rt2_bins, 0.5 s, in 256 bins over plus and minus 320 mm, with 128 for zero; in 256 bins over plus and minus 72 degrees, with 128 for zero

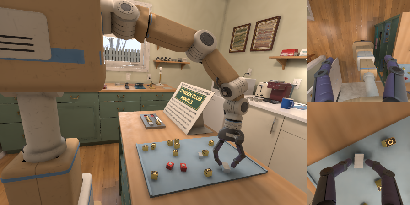R -155 -674 40, -15 8 -99, 48 88 0, 32, tips 0 -25 146, 0 24 146. L 400 89 401, 0 0 -100, 0 -100 0, 126, tips 0 75 146, 0 -74 147. Base. Camera -535 -234 416, 92 -28 -27, -28 -96 6

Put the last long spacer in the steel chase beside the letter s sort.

0 128 128 126 128 128 128 242 128 130 128 128 126 127 128 128 128 128 128 128 0 128 128 128 128 128 128 128 128 128
